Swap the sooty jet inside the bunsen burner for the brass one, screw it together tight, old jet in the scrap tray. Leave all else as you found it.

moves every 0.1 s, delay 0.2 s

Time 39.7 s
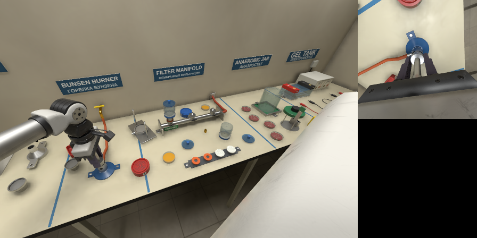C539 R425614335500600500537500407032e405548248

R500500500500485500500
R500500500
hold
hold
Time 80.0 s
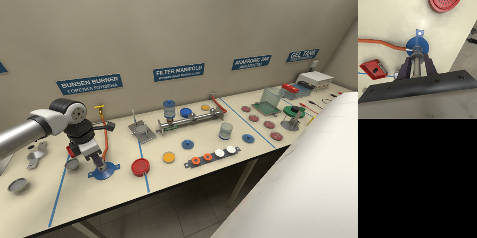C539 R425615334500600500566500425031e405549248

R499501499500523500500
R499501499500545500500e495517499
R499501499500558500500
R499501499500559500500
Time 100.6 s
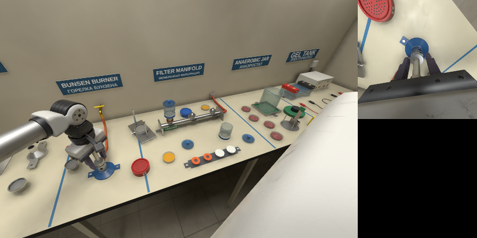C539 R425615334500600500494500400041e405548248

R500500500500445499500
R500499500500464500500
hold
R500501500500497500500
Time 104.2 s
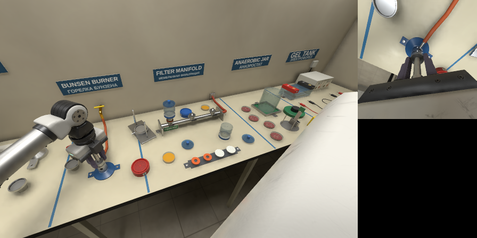C539 R425616334501600500557500582031e400570249

R498501500500555501500
R498501500500536501500
R498501500500515501500
hold
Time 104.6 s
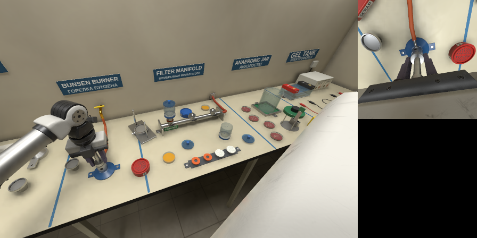C539 R425616334500600500598500520031e400572250

hold
R499501500500500500510
hold
hold
R499500500
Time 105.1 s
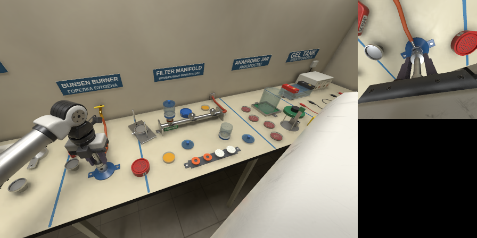C539 R425616334501600500599499514031e400572250

R500500500500496500500
R500500500500477500500
R500500500500456500500
R500499500500444500500
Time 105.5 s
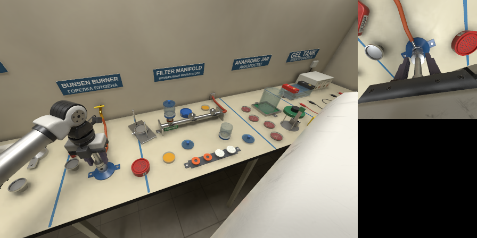C539 R425616334501600500598500518041e400572250

R500500500500442500500
R500500500500442500500
R500500500500441500500
R500499500500441500500
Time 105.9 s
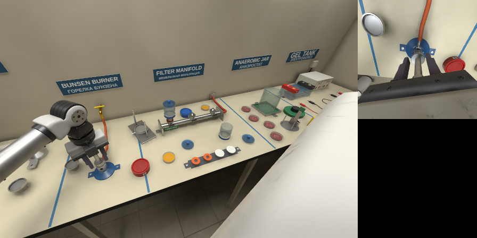C539 R425616334500600500560500580041e401568249

R500500500500441500500
R500500500500442500500
R500500500501442500500
R500500500501441500500
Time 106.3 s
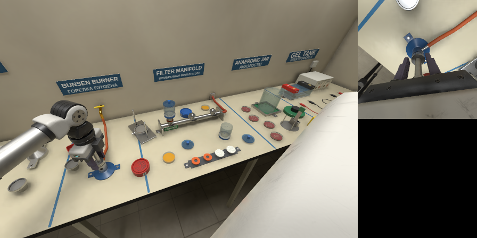C539 R425616334500600500474500597041e401564249

R500500500501441499500
R500500500500441499500
R500500501500442499500
R500500500500442500500
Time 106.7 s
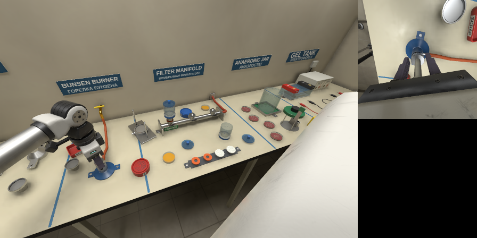C539 R425616334500600500418500557041e402559248

R500500500500441500500
R500499500500441500500
R500499500500441500500
R500500500500442500500
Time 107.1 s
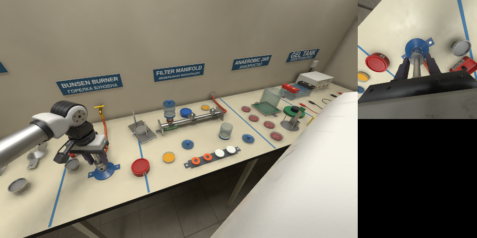C539 R425616334500600500402500479041e403553248

R500500500501442500500
R500500500501441500500e501498499
R500500500500441499500e499503499
R500500500500441499500e499503500
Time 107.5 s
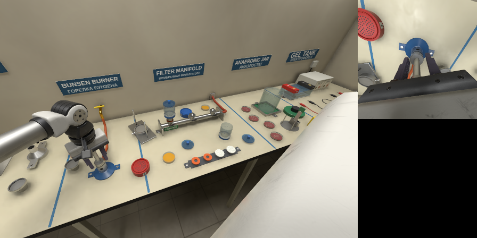C539 R425616334499600500447500415041e405548248

R499500500500442500500e499503500
R500500500500442500500
R500501500500445499500
R500500500500463500500e503491500
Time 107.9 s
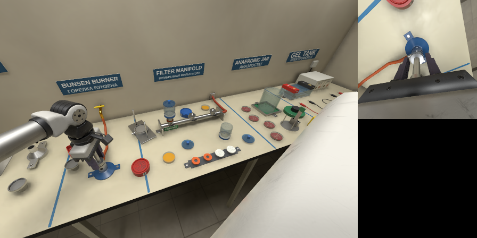C539 R425616334500600500524500403041e405549248

R500500500500484500500
hold
R500500500500500500480
hold
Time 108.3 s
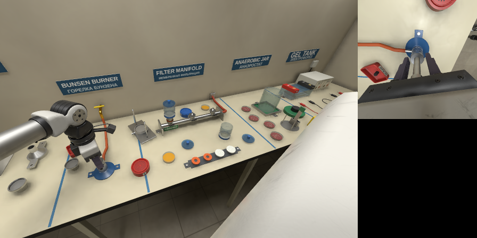C539 R425616334500600500562500422041e405547248

hold
hold
hold
hold
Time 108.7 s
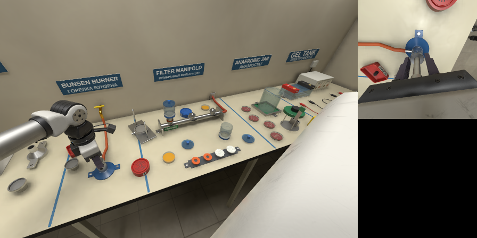C539 R425616334500600500562500422031e405546248

R500500500500504500500
R500500500500522500500
R500500500500542500500
R500500500500554500500
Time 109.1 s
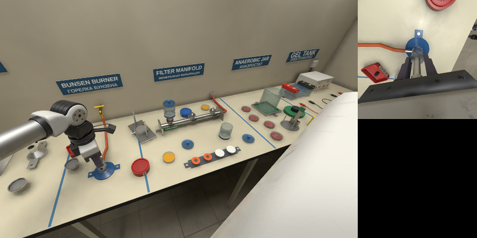C539 R425616334500600500554500416031e405547248

R500500500500557500500
R500500499500558500500
R500500499500557501500e495518500
R500500499500557501500
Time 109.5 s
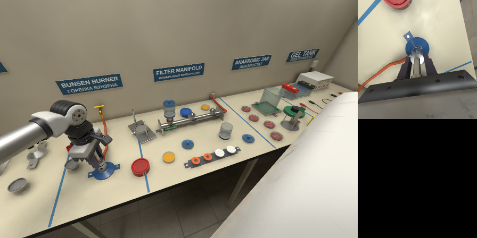C539 R425616335500600500481500402031e403553248

R500500499500557500500
R500500498499557500500
R500500498499557501500
R500500498499557501500
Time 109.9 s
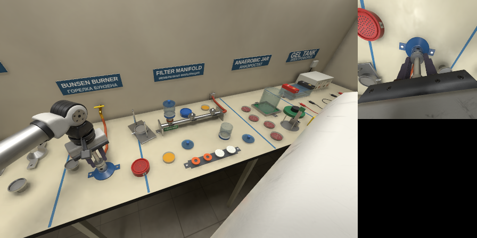C539 R425616335500600500417500444031e402559248

R500500498499558501500
R499500497499558501500
R499501497499557501500e498514501
R498501497499557501500
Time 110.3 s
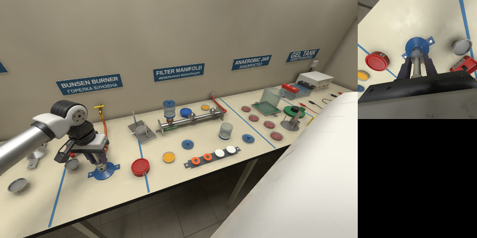C539 R425616335501600501402500520031e401563248

R498500498500557501500
R498501498500557501500
R498501498500557502500
R497501498500557502500
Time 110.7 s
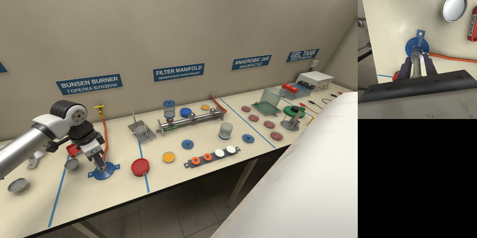C539 R426616335501600500444500583031e400568249

R497501498500557502500
R497501499500557501500
R497501499500557501500
R497500499500557501500e500495497
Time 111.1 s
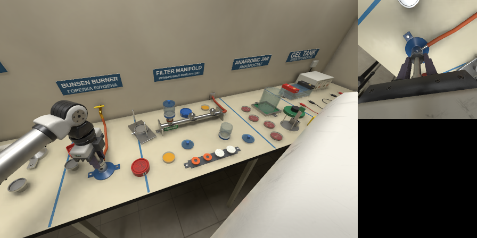C539 R426616335501600500519500598031e400571250

R498500499500554501500
R499500499500537501500e500495497
R499500498500516500500
hold
